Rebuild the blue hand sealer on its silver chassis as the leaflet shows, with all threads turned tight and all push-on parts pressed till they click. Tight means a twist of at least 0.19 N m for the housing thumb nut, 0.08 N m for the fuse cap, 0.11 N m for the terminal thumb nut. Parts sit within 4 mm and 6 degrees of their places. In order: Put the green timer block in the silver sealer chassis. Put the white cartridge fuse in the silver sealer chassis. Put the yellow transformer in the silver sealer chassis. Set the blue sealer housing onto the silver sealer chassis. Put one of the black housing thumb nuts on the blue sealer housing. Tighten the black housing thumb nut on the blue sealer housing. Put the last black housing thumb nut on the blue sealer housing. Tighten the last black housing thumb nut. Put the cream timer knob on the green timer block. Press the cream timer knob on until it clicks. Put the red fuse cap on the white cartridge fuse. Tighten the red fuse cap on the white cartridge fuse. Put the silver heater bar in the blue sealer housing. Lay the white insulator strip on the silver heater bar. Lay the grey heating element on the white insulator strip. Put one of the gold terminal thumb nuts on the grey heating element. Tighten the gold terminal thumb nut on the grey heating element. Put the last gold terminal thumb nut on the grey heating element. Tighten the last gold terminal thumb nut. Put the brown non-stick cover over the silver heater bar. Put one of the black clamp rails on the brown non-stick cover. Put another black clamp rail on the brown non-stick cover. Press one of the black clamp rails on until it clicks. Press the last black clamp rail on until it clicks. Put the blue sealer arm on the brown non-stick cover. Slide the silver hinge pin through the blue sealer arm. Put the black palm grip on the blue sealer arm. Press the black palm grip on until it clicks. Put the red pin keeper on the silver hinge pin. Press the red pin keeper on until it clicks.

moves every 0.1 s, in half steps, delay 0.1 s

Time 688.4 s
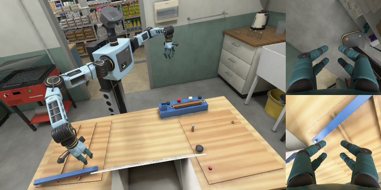C536 R399666352504600505418500557035t519475631i519526631m481525631r481475631e368589417 L542632566500600500437500422024t518520631i519480631m481481631r481520631e502592630

R409506449496586505500
R411506452496582505500
R420506457496574505500
R432504463496562505500
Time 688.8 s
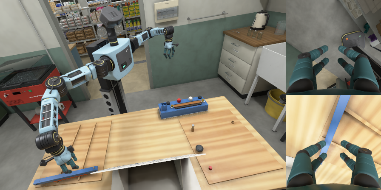C536 R385667343502600502452500588035t519475631i519526631m481525631r481475631e370591415 L542632566500600500437500422024t518520631i519480631m481481631r481520631e502592630

R450502473498546504500
R466500481498532504500
R482500489498520501500
R489500496498510501500
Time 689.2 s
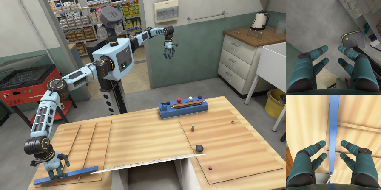C536 R375668338501600500480500598035t519475631i519526631m481525631r481475631e373592412 L542632566500600500437500422024t518520631i519480631m481481631r481520631e502592630

hold
hold
R500498503
hold
R501498502
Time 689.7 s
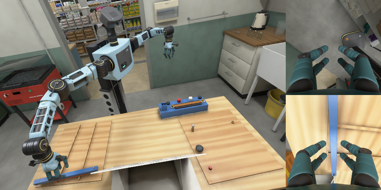C536 R374668337500600500484500599035t519475631i519526631m481525631r481475631e374592411 L542632566500600500437500422024t518520631i519480631m481481631r481520631e502592630

R501502502
R502508503
R504518505
R504526505501498502500
R505532504
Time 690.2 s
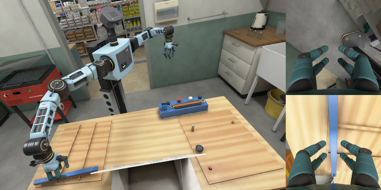C536 R375669338500600500484500599035t519475631i519526631m481525631r481475631e374592411 L542632566500600500437500422024t518520631i519480631m481481631r481520631e502592630

R502536503
R501534502
R500530500
R498522501
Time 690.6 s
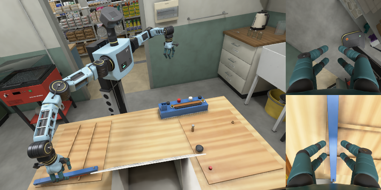C536 R375675338500600501483499599035t519475631i519526631m481525631r481475631e376594410 L542632566500600500437500422024t518520631i519480631m481481631r481520631e502592630

R500516503
hold
hold
hold
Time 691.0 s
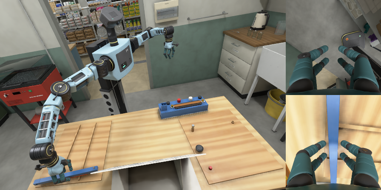C536 R375678338500600500483499599035t519475631i519526631m481525631r481475631e377595409 L542632566500600500437500422024t518520631i519480631m481481631r481520631e502592630

hold
hold
hold
R500498503
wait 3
Rt500505500i500496500m500495500r500505500
hold
Rt500505500i500496500m500495500r500505500
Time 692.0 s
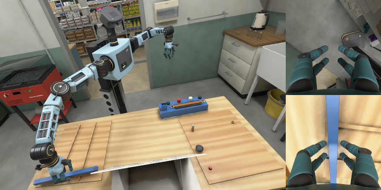C536 R375678338499600500483499599031t519477631i519524631m481523631r481477631e377595409 L542632566500600500437500422024t518520631i519480631m481481631r481520631e502592630

Rt500505500i500496500m500495500r500505500
Rt500505500i500496500m500495500r500505500
Rt500505500i500496500m500495500r500505500
R500498503t500499500i500496500m500495500r500505500
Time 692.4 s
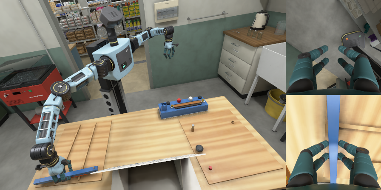C536 R375678338499600500483499599021t519483631i519519631m481518631r481482631e377595409 L542632566500600500437500422024t518520631i519480631m481481631r481520631e502592630

Rt500501500i500500501m500498500r500501500
Rt500510496i500486495m500484494r500515494
Rt500521491i500473487m500471485r500529485
Rt500526486i500464478m500462476r500538476
R500496503
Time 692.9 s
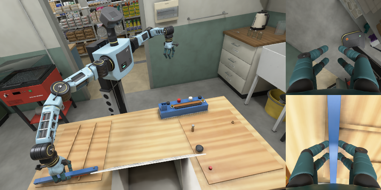C536 R375678338499600501483499599016t519485630i519517631m481516631r481484631e377595409 L542632566500600500437500422024t518520631i519480631m481481631r481520631e502592630

R500488503r500536477
R502478503t500523488m500463476
R508460507e480490517
R518440514
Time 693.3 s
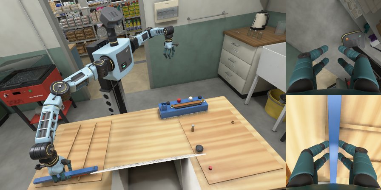C536 R376677338499600500483499599015t519485630i519517631m481516631r481485631e376594409 L542632566500600500437500422024t518520631i519480631m481481631r481520631e502592630

R536416525
R557396539
R583382553
R604376564e464460542
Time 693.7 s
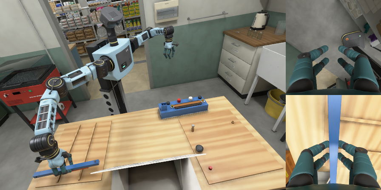C536 R382665342499600500483500599015t519485630i519517631m481516631r481485631e371590414 L542632566500600500437500422024t518520631i519480631m481481631r481520631e502592630

R621382574500502500500
R633396580
R642420588
R651444594e505490496
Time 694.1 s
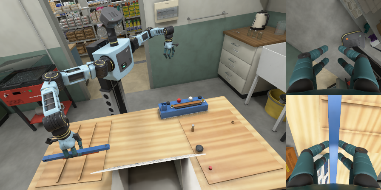C536 R400647352499600499484501599015t519485630i519517631m481516631r481485631e366584420 L542632566500600500437500422024t518520631i519480631m481481631r481520631e503592630

R660466599e514498485
R667482602e526508468
R668492603503502498500e541514454
R670496605e557518442
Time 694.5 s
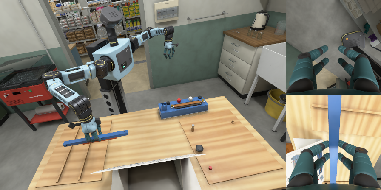C536 R425642367498600499484501599015t519485630i519517631m481516631r481485631e367582419 L542632566500600500437500422024t518520631i519480631m481481631r481520631e503592630

R670498605e574526432
R671498607e587534426
R671498607e608542424
R671498607500502497500
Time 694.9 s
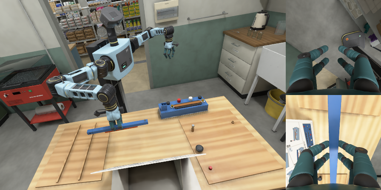C536 R451642383498600500485500599015t519485630i519517631m481516631r481485631e377586409 L542632566500600500437500422024t518520631i519480631m481481631r481520631e503592630

R671498607
R671498607
R671498607e677560462
R671498607e684552481
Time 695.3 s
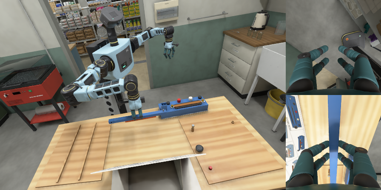C536 R477642398499600499486500599015t519485630i519517631m481516631r481485631e399594398 L542632566500600500437500422024t518520631i519480631m481481631r481520631e502592630

R671498607e692538503
R670496605500502497500t500522489i500464477m500463475
R667500605
R663504603
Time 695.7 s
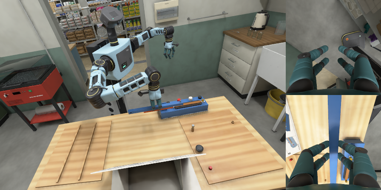C536 R504642414499600500487500599015t519485630i519517630m481516631r481485631e428601397 L542632566500600500437500422024t518520631i519480631m481481631r481520631e502592630

R656516597
R647526592
R637540585
R627550579
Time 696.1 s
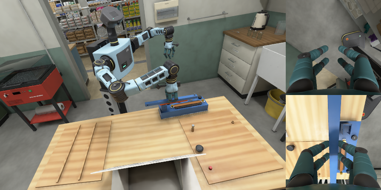C536 R528645429498600500487500599015t519485630i519517630m481516631r481485631e454603407 L543632566500600500437500422024t518520631i519480631m481481631r481520631e502592630

R613552570499502496500
R599548561
R576538548
R555530533
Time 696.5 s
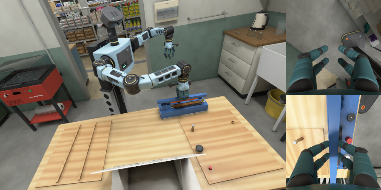C536 R546653440498600500488499599015t519485630i519517630m481516631r481485631e471604422 L543632567500600500437500422024t518520631i519480631m481481631r481520631e502592630

R532516519
R516508508
hold
hold
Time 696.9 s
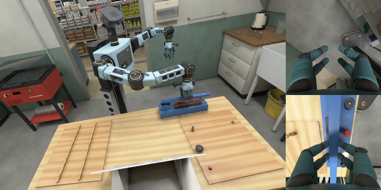C536 R552656444499600500488500599015t519485630i519517630m481516631r481485631e476604431 L543632567500600500437500422024t518520631i519480631m481481631r481520631e502592630

hold
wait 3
R495498496
hold
hold
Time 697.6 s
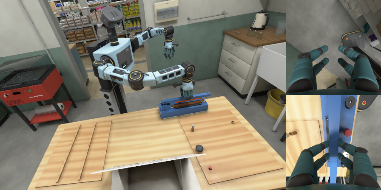C536 R552656444500600500488500599015t519485630i519517630m481516631r481485631e477604431 L543632567500600500437500422024t518520631i519480631m481481631r481520631e502592630

hold
R494496499
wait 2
R496498498501498502500
R498498497504498502500
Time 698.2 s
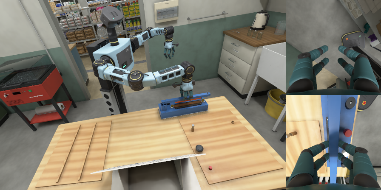C536 R552656444500600500488500599015t519485630i519517630m481516631r481485631e476604430 L543632567500600500437500422024t518520631i519480631m481481631r481520631e502592630

R500500497
R500502497506498501500
R499504496
R498504497503498500500
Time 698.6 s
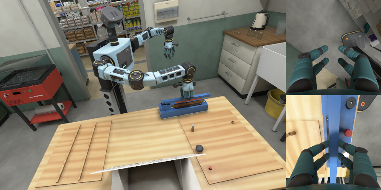C536 R553657443499600502487498599015t519485630i519517630m481516631r481485631e477604431 L543632567500600500437500422024t518520631i519480631m481481631r481520631e502592630

R496506498
R497506500
R496506501
R496504501t500522490
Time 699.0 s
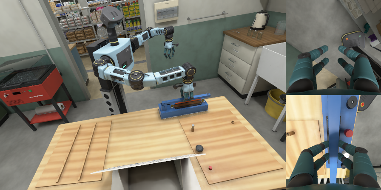C536 R553658443498600503486497599015t519485630i519517630m481516631r481485631e477605432 L543632567500600500437500422024t518520631i519480631m481481631r481520631e502592630

R496504501
R496502501
R496502501
R497504500
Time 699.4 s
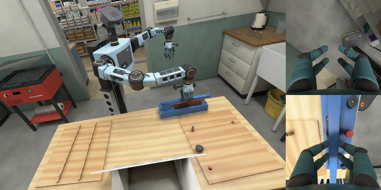C536 R553659443498600503486497599015t519485630i519516630m481516631r481485631e477605432 L543632567500600500437500422024t518520631i519480631m481481631r481520631e502592630

R496506498
R496508498
R496510498
R496512498
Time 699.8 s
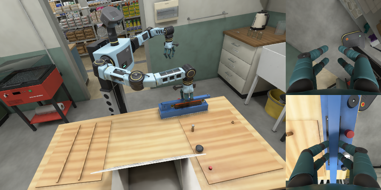C536 R553661443498600503486497599015t519485630i519516630m481516631r481485631e477606432 L543632567500600500437500422024t518520631i519480631m481481631r481520631e502592630

R494512499
R492510499
R489506498
R487502500
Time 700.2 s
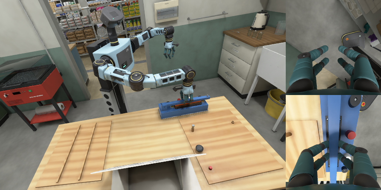C536 R552663443499600503486497599015t519485630i519517630m481516631r481484631e477607432 L543632567500600500437500422024t518520631i519480631m481481631r481520631e502592630

R487500500
R489500498
R489500498
R489500498
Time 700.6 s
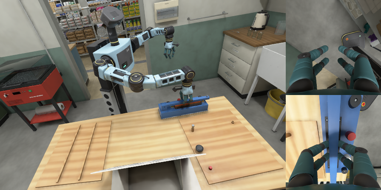C536 R552663443499600503486497599015t518485630i519516630m481516631r481484631e476607431 L543632567500600500437500422024t518520631i519480631m481481631r481520631e502592630

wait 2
R489502498t500511496i500480491m500479490r500520491
Rt501500500i500501500m500501500r500501500
Rt500498500i500502500m500502500r500498500
R489500498t500496500i500504500m500504500r500496500
R493496498t500494500i500505500m500506500r500494500
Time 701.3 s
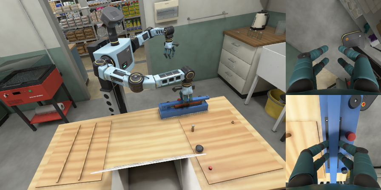C536 R551664443499600503486497599019t519483631i519519631m481518631r481483631e475608430 L543632567500600500437500422024t518520631i519480631m481481631r481520631e502592630

R496490498i500506500m500506500r500494500
R499480498i500503501m500503500r500496500
R497470500
R497462500
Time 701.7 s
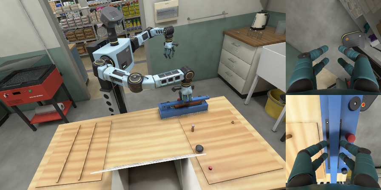C536 R551663443499600503486497599030t519477631i519524631m481524631r481477631e475607430 L542632567500600500437500422024t518520631i519480631m481481631r481520631e502592630

R496458501i500499500
R496462498
R497468500
R497480500
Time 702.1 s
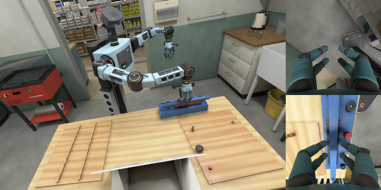C536 R551657443499600503486497599030t519477631i519524631m481524631r481476631e475605429 L542632567500600500437500422024t518520631i519480631m481481631r481520631e502592630

hold
hold
R496496498
hold
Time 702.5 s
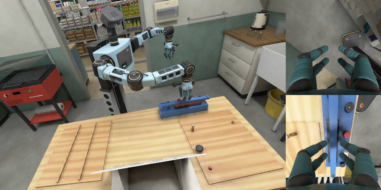C536 R551654443499600503486497599030t519477631i519524631m481524631r481476631e476604429 L543632567500600500437500422024t518520631i519480631m481481631r481520631e502592630

hold
hold
B500502498
B499505493
B499509488
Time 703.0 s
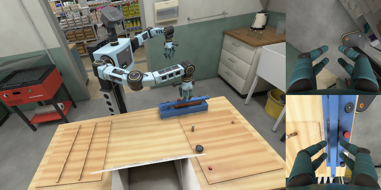C536 R551654443499600503487497599030t519477631i519524631m481524631r481476631e476604429 L543632567500600500437500422024t518520631i519480631m481481631r481520631e502592630

B498512483
B498516478
B498520473
B498523468
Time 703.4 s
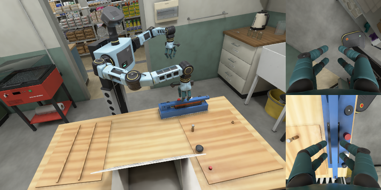C536 R548654442499600503491497600030t519477631i519524631m481524631r481476631e472604431 L546632566500600500434500425024t518520631i519480631m481481631r481520631e508592631

R498500501 B497526463
B496530459
B496534454
B497537450
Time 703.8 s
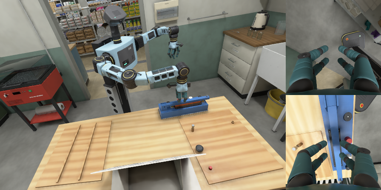C536 R542654440499600503501497600030t519477631i519524631m481524631r481476631e466604437 L553632563500600500427500432024t518520631i519480631m481481631r481520631e522592632

B497539445
B496542441
B496545437
B496548434
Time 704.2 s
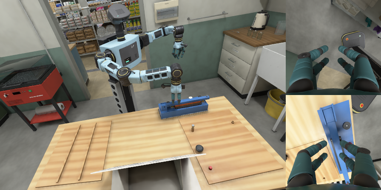C536 R533654438499600503517497599030t519477631i519524631m481524631r481476631e458604447 L563632558500600500417500444024t518520631i519480631m481481631r481520631e543592631

B496551431
B496553427
B496555424
B496557421
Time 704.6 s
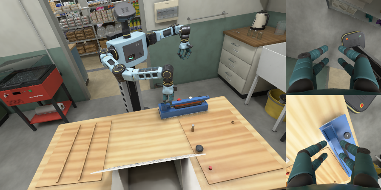C536 R521654438500600503536497593030t519477631i519524631m481524631r481476631e449604462 L574632550500600500408500462024t518520631i519480631m481481631r481520631e569592625

B495560419
B496561416
B496562415
B496563413
